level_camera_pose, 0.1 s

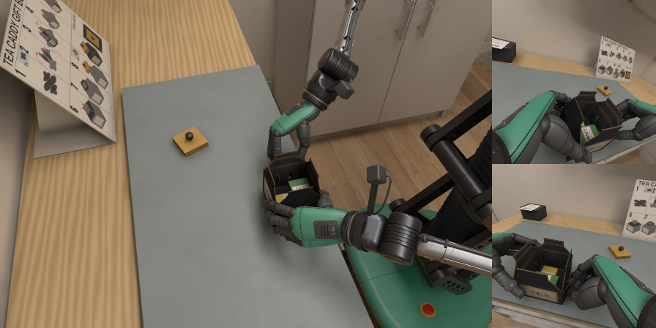R 82 681 551, 6 86 -50, -99 -1 -12, 6, tips 13 37 124, 21 59 126, 4 58 126, -12 59 122, -27 60 110. L 85 668 456, -19 57 80, 97 0 24, 91, tips 15 8 124, 21 -99 125, 5 -97 126, -12 -98 122, -28 -93 108. Base. Camera 742, -1 77 63, 100 2 0
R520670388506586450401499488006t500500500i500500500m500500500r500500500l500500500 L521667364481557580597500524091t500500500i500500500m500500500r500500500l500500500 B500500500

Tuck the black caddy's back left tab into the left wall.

R521671387506586450401500489007t503498501i500499500r500499500 L521668364481557580597499524077t498484503i500508501m500508500r500502500
